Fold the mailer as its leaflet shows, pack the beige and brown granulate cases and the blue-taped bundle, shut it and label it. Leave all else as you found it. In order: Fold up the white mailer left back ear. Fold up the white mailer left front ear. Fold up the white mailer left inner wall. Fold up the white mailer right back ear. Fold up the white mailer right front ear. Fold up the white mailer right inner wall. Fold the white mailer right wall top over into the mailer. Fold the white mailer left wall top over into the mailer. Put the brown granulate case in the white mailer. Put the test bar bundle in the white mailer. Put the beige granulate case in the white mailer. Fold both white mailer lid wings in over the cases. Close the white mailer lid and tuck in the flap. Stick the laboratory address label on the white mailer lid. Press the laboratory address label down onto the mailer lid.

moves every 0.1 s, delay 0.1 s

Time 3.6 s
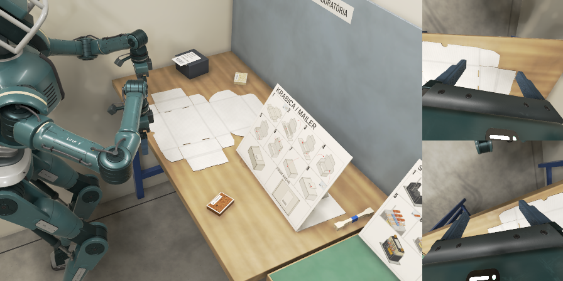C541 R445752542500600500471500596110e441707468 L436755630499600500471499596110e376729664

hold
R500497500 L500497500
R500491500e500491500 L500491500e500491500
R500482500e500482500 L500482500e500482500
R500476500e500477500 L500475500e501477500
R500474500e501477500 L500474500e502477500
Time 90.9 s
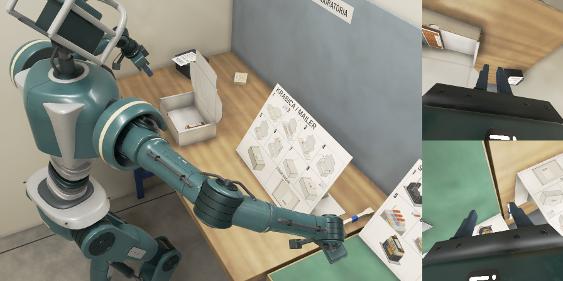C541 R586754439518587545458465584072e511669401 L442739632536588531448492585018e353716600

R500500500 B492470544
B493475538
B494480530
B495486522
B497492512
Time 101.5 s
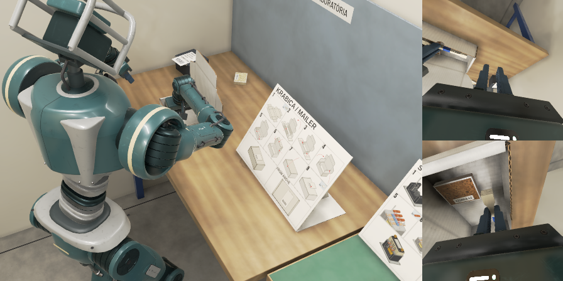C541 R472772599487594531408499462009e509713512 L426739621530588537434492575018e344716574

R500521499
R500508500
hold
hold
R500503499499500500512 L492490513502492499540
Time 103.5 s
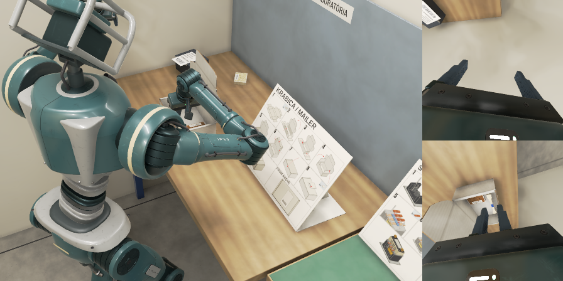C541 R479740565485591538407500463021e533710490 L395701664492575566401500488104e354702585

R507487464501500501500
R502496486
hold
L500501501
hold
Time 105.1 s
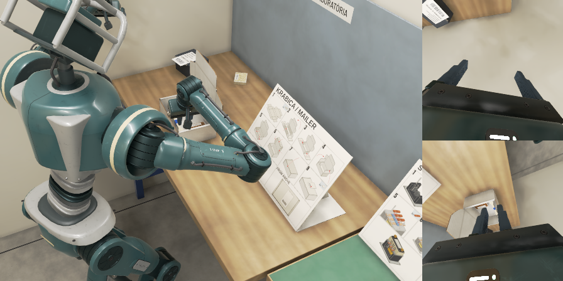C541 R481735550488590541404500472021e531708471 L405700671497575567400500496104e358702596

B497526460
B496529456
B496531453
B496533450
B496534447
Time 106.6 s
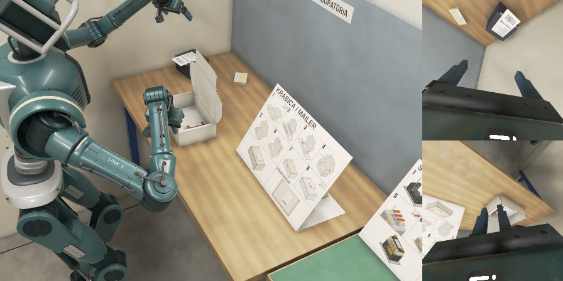C541 R471735538513590541405500530021e469708444 L474700681535575557415500552104e394702645

B495540439
B496540439
B496539441
B496538443
B496536444
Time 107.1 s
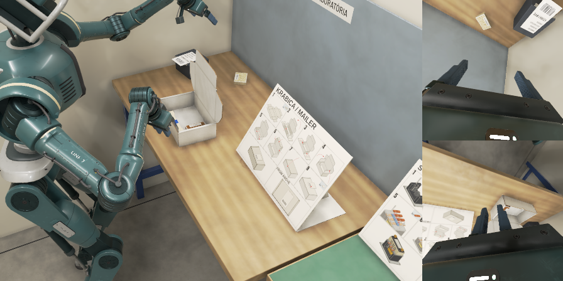C541 R466735536522590537414500551021e442708445 L501700674546575548428500570104e414702657

B496535446
B496533449
B496532452
B496530454
B496528457
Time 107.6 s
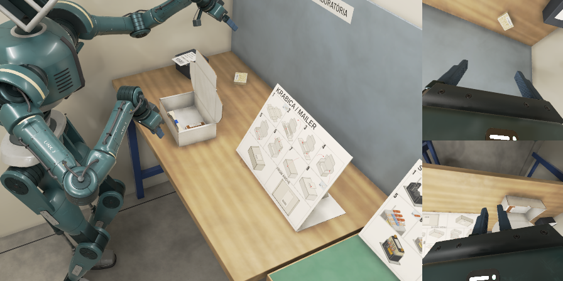C541 R461735535528590532425500567021e420708450 L522700663555575538443500583104e434702664

B497525461
B497523465
B497521468
B497518472
B498515477
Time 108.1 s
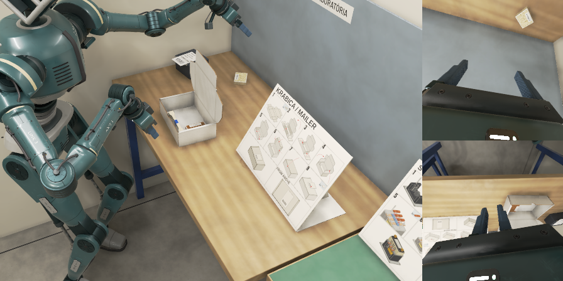C541 R457735535532590528435500576021e405708456 L536700653560575530456500590104e449702666

B499513481
B499510485
B499507489
B499504494
hold
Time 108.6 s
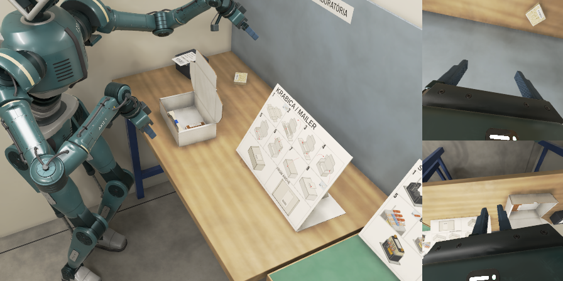C541 R455735535534590525441500581021e398708460 L542700648562575525462500592104e456702666

hold
L508517518500505502500
L516534536500510504500
L518544545499512506500
L514545543499513506500
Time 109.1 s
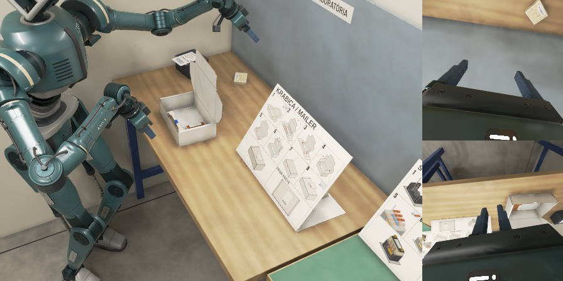C541 R455735535534590525441500581021e398708460 L546707655561576521469499595104e453703670

L507548539500513505500
L501551536500512505500
L495553532499512505500
L490555529499512505500
L487556527500512505500
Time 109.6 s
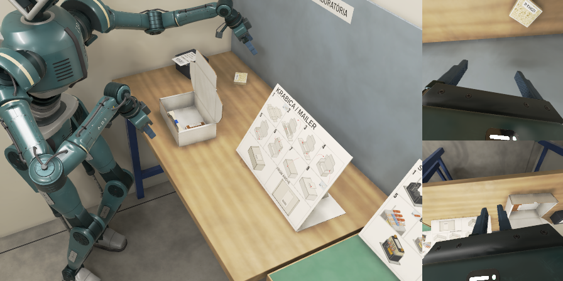C541 R455735535534590525441500581021e398708460 L548733675556583506492499600104e445706677

L485555525500512505500
L484556524500512505500
L485552522500511505500
L491533513500507503500
L497512505500503501500
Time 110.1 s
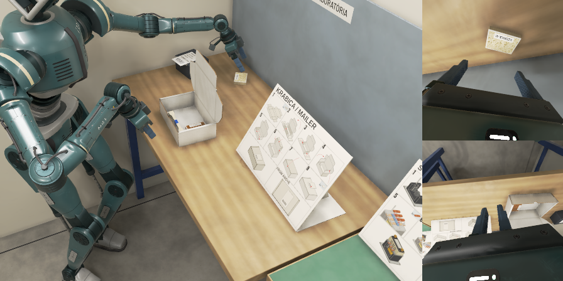C541 R455735535534590525441500581021e398708460 L541763688548588494513500599104e440711679

hold
hold
hold
hold
L500499500
hold
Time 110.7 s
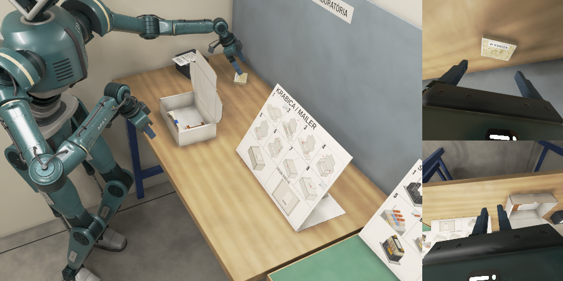C541 R455735535534590525441500581021e398708460 L540766689547588492516500599104e441711678

L500499500
hold
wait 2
L499509501
L498519502
L498524502500500501500
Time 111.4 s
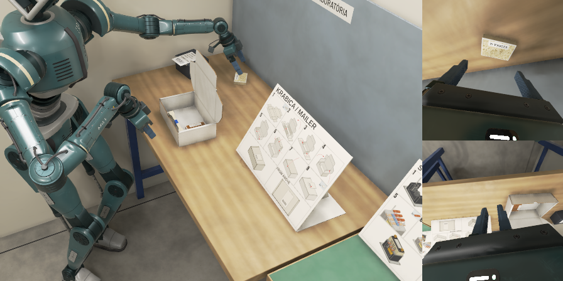C541 R455735535534590525441500581021e398708460 L540766689547588492516500599104e441712678

L498524503
L499525501
L500525501
L500516500
hold
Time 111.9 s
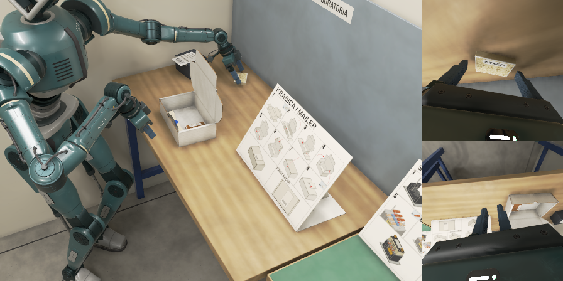C541 R455735535534590525441500581021e398708460 L539780690546589492516500599104e443715673

L500500500
hold
hold
L500500500500500500471
hold
hold
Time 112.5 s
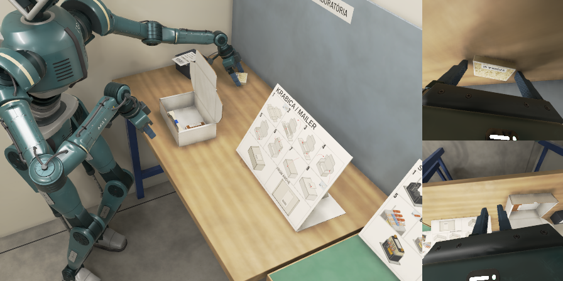C541 R455735535534590525441500581021e398708460 L539781690546589492516500599104e444715672

hold
hold
hold
hold
L500500500500500500495
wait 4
L500482500
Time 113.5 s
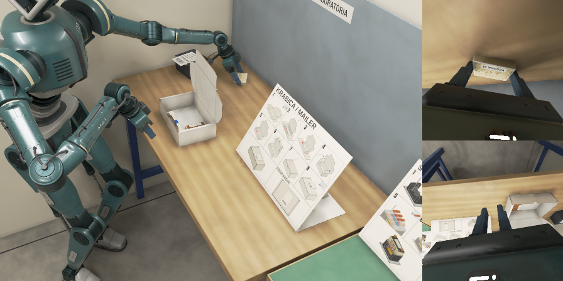C541 R455735535534590525441500581021e398708460 L539781690546589492516500599079e444715672

L501463499500501500500
L502449493500502500500
L503443483500504500500
L502444472500505500500e496484514
L499450463499505500500
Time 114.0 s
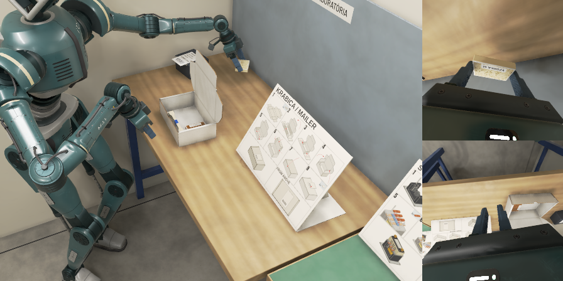C541 R455735535534590525441500581021e398708460 L540759686546589491520499598079e441711679

L497457455499504500500
L496459450500504500500
L495462449500505500500
L494464448499505500500
L494465448499505500500
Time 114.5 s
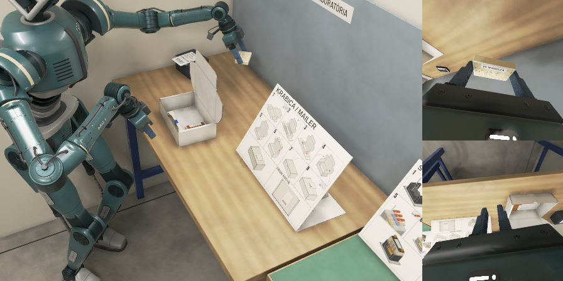C541 R455735535534590525441500581021e398708460 L538736661545588488527500596079e441706681

L494465447500505500500
L494464447500505500500
L494464447500505501500
L494464448500504501500
L495466451500504500500
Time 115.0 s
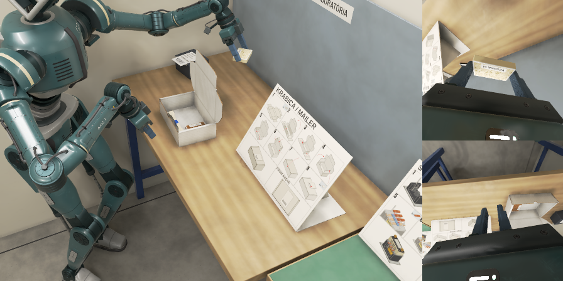C541 R455735535534590525441500581021e398708460 L535717633543589484535500593079e451705672

L497479469
hold
L500500500
hold
hold
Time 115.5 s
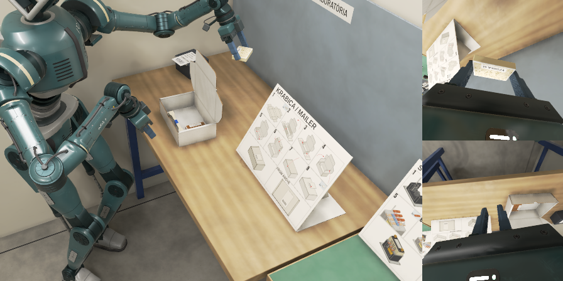C541 R455735535534590525441500581021e398708460 L534710622543589482538500592079e457702665

hold
L500501501
hold
L499501500
hold
L500500500
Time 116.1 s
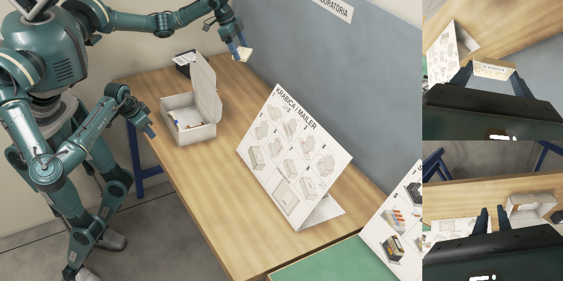C541 R455735535534590525441500581021e398708460 L534711622543589483538500592079e457702665

hold
R500498500 L500497500
R500491500e500491500 L500491500e500490501
R500482500e500482500 L500482500e499482501
R500476500e500477500 L500476500e500477501
R500477500e501478500 L499476500e500478500
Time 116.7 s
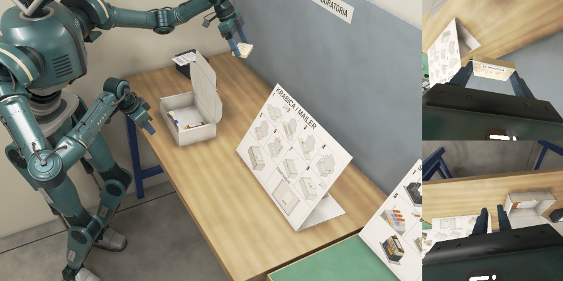C541 R455730535534590525441500581021e398704460 L534705622543589482538500593079e457699665

R500480500e500480500 L500480500e500480500
R500487500e498484500 L500486500e498484501
hold
R500500500
hold
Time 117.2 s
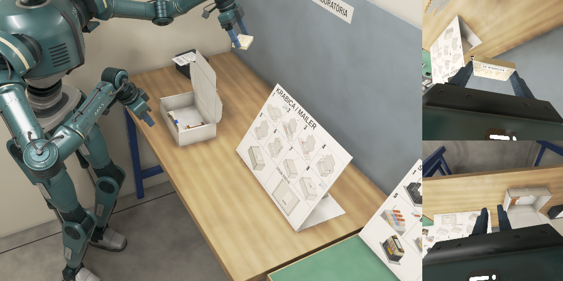C541 R455723535534590525441500581021e397695460 L534698622543589483538500593079e456689665

hold
L500499500
B500499501
B501496508
B504492518
B506486530
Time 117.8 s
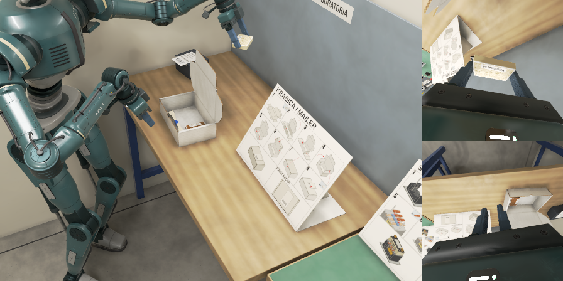C541 R455723535534590526440500580021e398696460 L534698623543589483537500593079e456690665

B508481541
B510476550
B512472558
B514469566
B515467571
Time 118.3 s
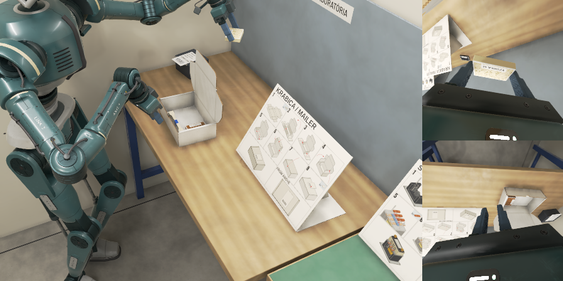C541 R462723538530590531429500570021e418696455 L525698638545589490522500597079e442690667

B516465575
B517464578
B518463579
B517464577
B516465575
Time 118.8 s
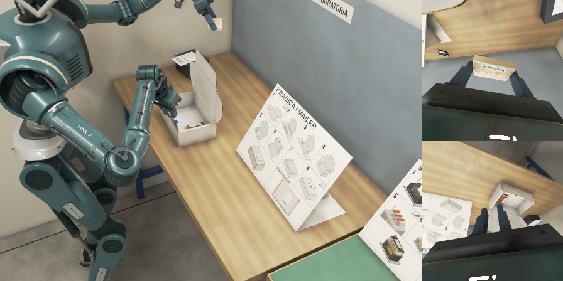C541 R472723547520590538412500548021e453696455 L506698660547588503495500600079e418690665

B515468570
B514470564
B512474557
B510477549
B507482539
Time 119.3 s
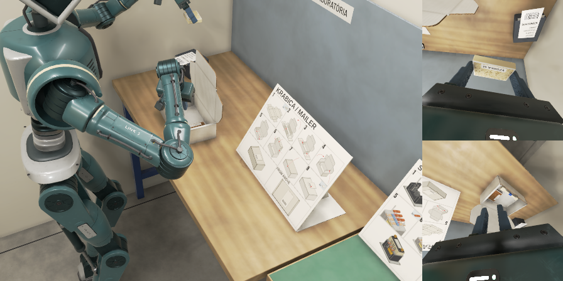C541 R480723556510590541403500524021e483696463 L484698674544589514470500595079e397690657

B505486529
B503492518
hold
hold
hold
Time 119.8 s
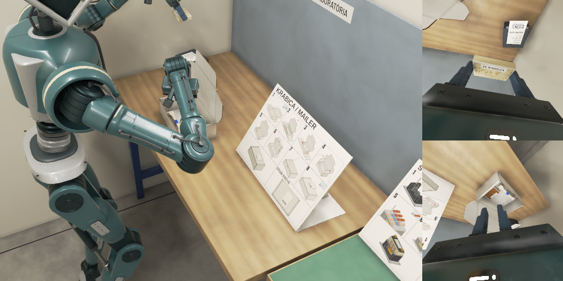C541 R481723561506590542401500515021e494696467 L475698678543589518461500592079e390690653

hold
hold
hold
R502499501500499500513 L499503497
R515497504502494501500 L495517479
R529495508504489501500 L490533460500500501500
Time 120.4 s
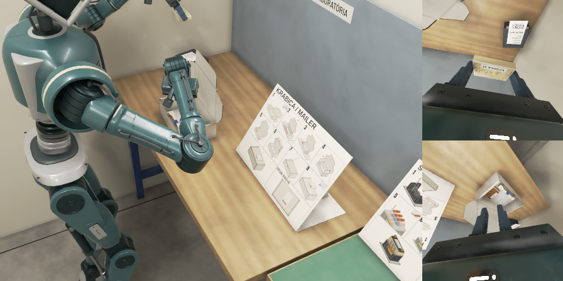C541 R481723561506590542401500515022e493696467 L475698678543589518461500592079e390690653

R536495509505486501500 L487542450499501502500
R536496510505486501500 L487543449
R536501510505486502500 L491544449499500502500
R535506510506485501500 L495545449499500502500
R533514510506485501500 L500546450
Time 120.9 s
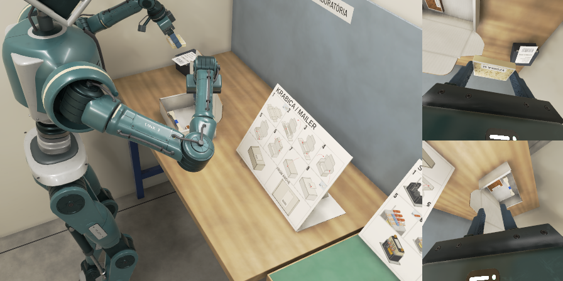C541 R499721566493587549400496491034e494693467 L469719654541589518461499592079e379702649

R530520509505486501500 L505546452499501501500
R527523509505486501500 L511546455499501501500
R525524508505487501500 L516547455499501501500
R515516505503492500500 L519547456499500501500
R505506501501497499500 L518543460499500501500
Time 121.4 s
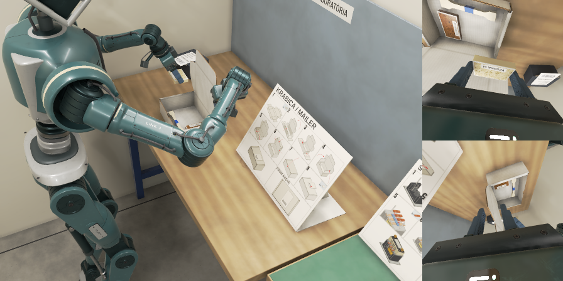C541 R514731571476581554406496465034e494696475 L473743629539591516462500593079e383715639

L511527475
L504509490
hold
hold
hold
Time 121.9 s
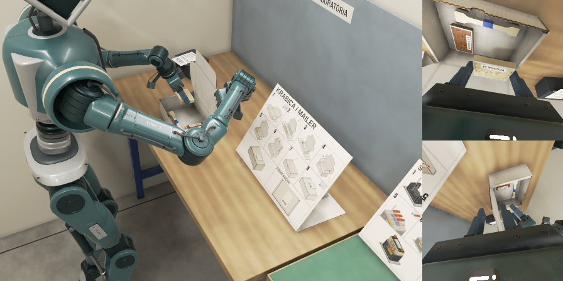C541 R515732571476581554407497463034e494697476 L478756617538591515463500593079e388722632

hold
L500499501
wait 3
L505513503
L510526504500500501500
L509534503
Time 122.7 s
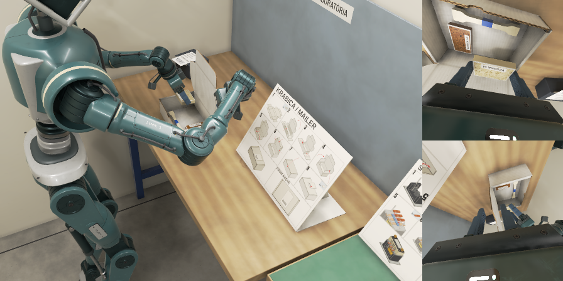C541 R515732571476581554407497463034e494697475 L479759618538591515462500593079e388722632

L505534501
L500535500
L500533500
L500526500
L500518500
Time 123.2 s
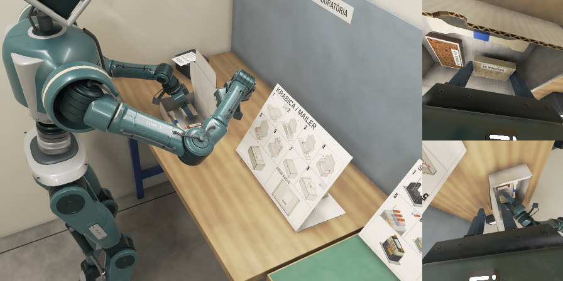C541 R515732571476581554407497463034e494697475 L481777619537592515463500593079e388725627

L500508500
hold
hold
hold
L498504500499500501511
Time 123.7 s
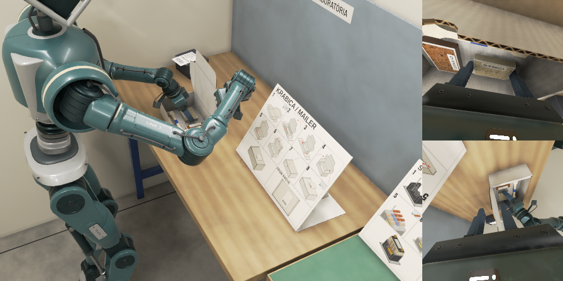C541 R515732571476581554407497463034e494697475 L482779619538591516463499593079e387726626

hold
hold
hold
L500496500
L500480500
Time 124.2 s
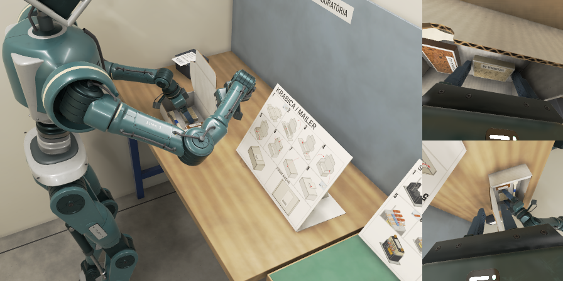C541 R515732571476581554407497463034e494697475 L481780619538591515463500593090e387726626

L500462500e504491511
L500453500e506488513
L499453500500502500500
L493452500499511499500
L486452499498521498500
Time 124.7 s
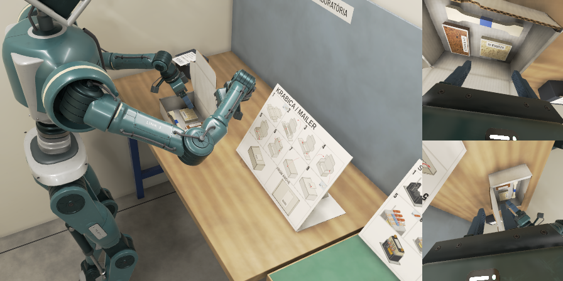C541 R516732571476581554407497463034e494697475 L481760619538591514465500594090e388722631

L479452499498526497500
L475454499498527497500
L474454501498527497500
L475454506498527497500
L480456517498527497500
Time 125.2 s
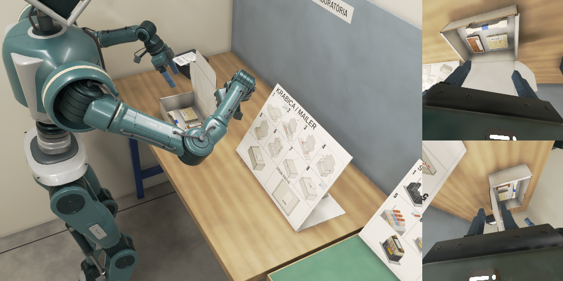C541 R515732571476581554407497463034e494697475 L469734619545589491511504599090e378710644

L486459528498527497500
L494466538497526496500
L502474544497526496500
L512489547498527496500
L520503545498527496500
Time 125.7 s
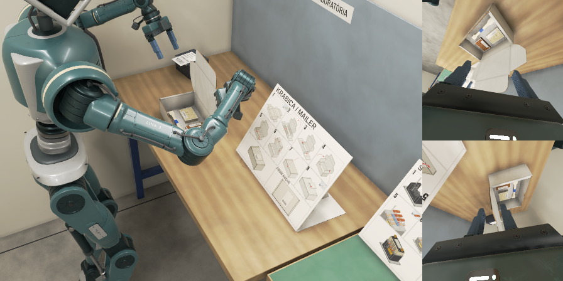C541 R515732571476581554407497463034e494697475 L465716637540585466557506582090e372697652

L526519538498526497500
L529529530499525497500
L526530522500521497500
L522526517500518497500
L519524515500516498500
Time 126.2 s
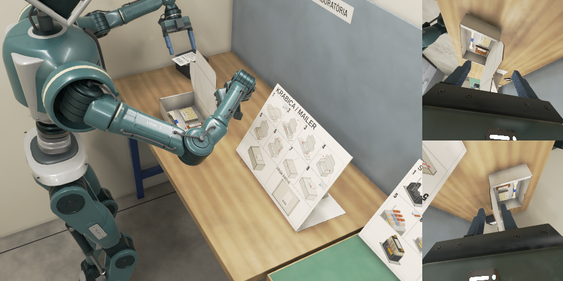C541 R516732571476581554407497463034e494697475 L478727654526581448586505550090e395695650

L515519511501512499500
L507510505
R500500500 L502504501
L500502501501500500500
L500501500
